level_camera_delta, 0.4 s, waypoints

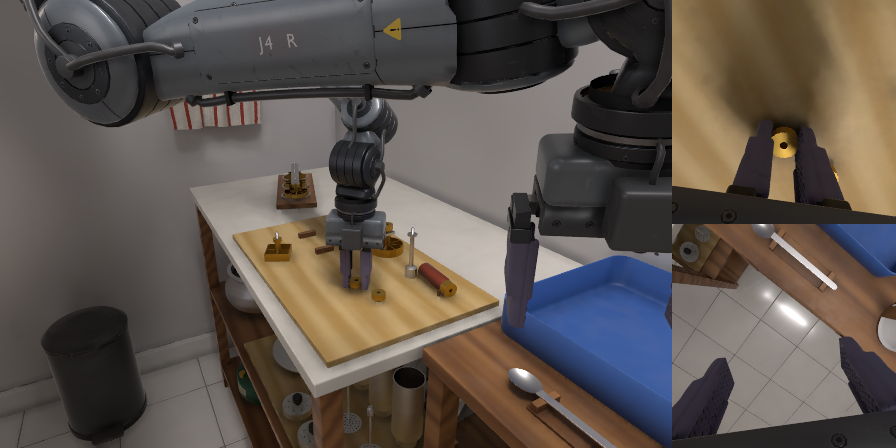R 179 180 266, 9 99 13, 96 -5 -27, 94. L 26 388 681, 0 100 0, 98 0 -22, 22. Base. Camera 417, -1 38 92, 100 3 0

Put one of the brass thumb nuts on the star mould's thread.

R500500500 L490450540497442487478
